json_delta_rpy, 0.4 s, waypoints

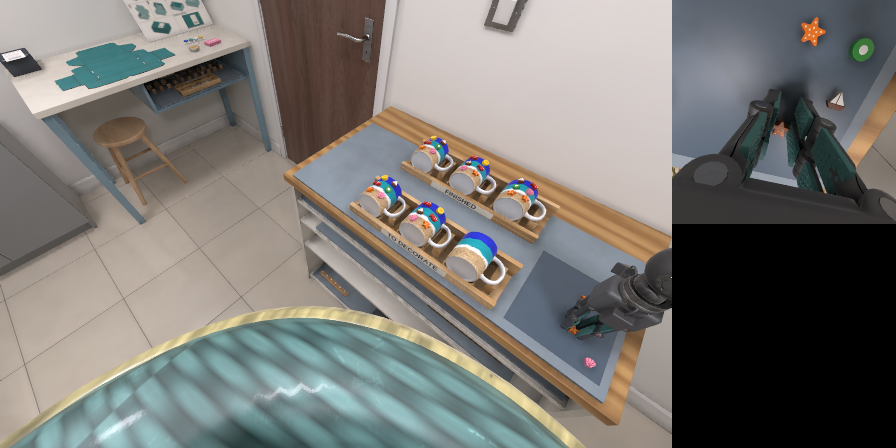R 553 -318 828, 1 1 -100, -23 -97 -1, 19. Base. Camera 114 37 1437, 52 31 -80, 52 -86 0

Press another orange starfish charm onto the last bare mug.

{"arm": {"position": {"x": 3.2, "y": 101.6, "z": 98.8}, "rotation": {"roll": -1.3, "pitch": 0.2, "yaw": 0.0}, "grip": 0.00}}
